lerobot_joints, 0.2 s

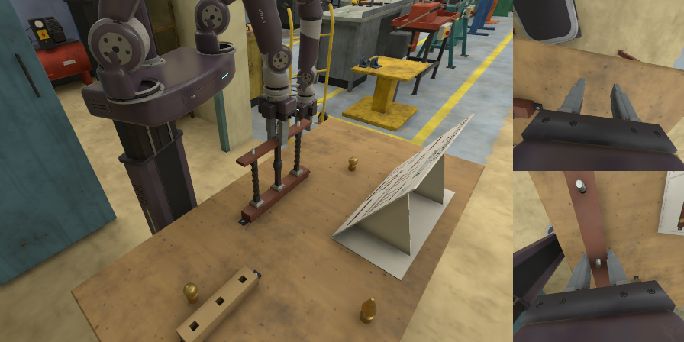R joints -34 23 40 98 -1 18 145, 343 3 219, 0 0 -100, 94 -34 1, 32. L joints 30 50 43 88 -22 -1 -27, 330 342 66, 0 -1 -100, 33 94 -1, 48. Torso joints 879. Base. Camera 588 -657 629, -35 72 -60, 92 40 -5
{"right_j1.pos": -34.3, "right_j2.pos": 23.3, "right_j3.pos": 39.8, "right_j4.pos": 98.5, "right_j5.pos": -0.7, "right_j6.pos": 18.2, "right_j7.pos": 144.6, "right_grip.pos": 34, "left_j1.pos": 29.7, "left_j2.pos": 50.1, "left_j3.pos": 42.5, "left_j4.pos": 88.2, "left_j5.pos": -22.1, "left_j6.pos": -0.7, "left_j7.pos": -27.2, "left_grip.pos": 51, "t1.pos": 879.0, "forward.pos": 0.0, "left.pos": 0.0, "turn_left.pos": 0.0}

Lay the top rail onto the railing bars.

{"right_j1.pos": -34.4, "right_j2.pos": 23.0, "right_j3.pos": 39.6, "right_j4.pos": 98.6, "right_j5.pos": -0.9, "right_j6.pos": 18.6, "right_j7.pos": 144.8, "right_grip.pos": 0, "left_j1.pos": 29.7, "left_j2.pos": 50.0, "left_j3.pos": 42.6, "left_j4.pos": 88.2, "left_j5.pos": -22.1, "left_j6.pos": -0.8, "left_j7.pos": -27.2, "left_grip.pos": 51, "t1.pos": 879.1, "forward.pos": 0.0, "left.pos": 0.2, "turn_left.pos": 0.0}
